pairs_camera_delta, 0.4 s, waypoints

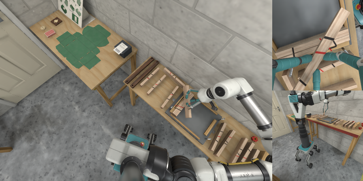R 348 68 846, -19 25 95, -98 -9 -17, 25, tips 0 -18 201, 19 7 200, -18 8 200. Base. Head 20 69. Camera 1783, -1 -36 -93

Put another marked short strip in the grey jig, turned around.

position x=+35 y=+31 z=+0 rotation rx=-6.1 ry=+6.0 rz=+35.3 grip=-15 thumb thumb_x=+0 thumb_y=+27 thumb_z=-9 index index_x=-11 index_y=-21 index_z=-7 middle middle_x=+11 middle_y=-21 middle_z=-7 | base forward=+0 left=+0 turn_left=+0.0
